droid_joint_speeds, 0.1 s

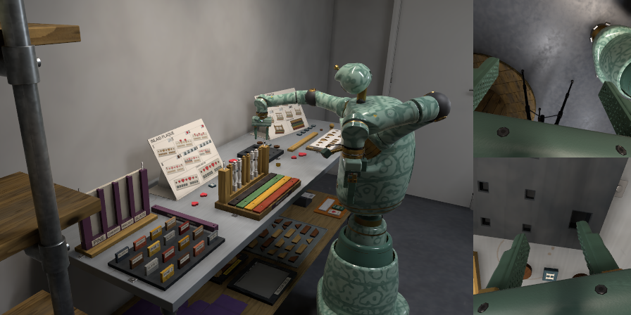R joints 106 57 -110 57 -108 95 -120, 560 -520 94, 0 -1 -100, 100 0 0, 53. L joints 54 147 -56 117 153 -92 5, 176 564 274, 0 1 -100, 0 -100 -1, 110. Torso joints 280. Base. Camera 339 1813 839, 15 -93 -35, -99 -16 0

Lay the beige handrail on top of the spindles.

[0.03, 0.01, -0.01, 0.07, -0.03, 0.01, 0.05, 0.52, 0.01, -0.04, -0.03, -0.05, -0.01, 0.00, -0.03, 0.00, 0.000, -0.029, -0.211, -0.47]
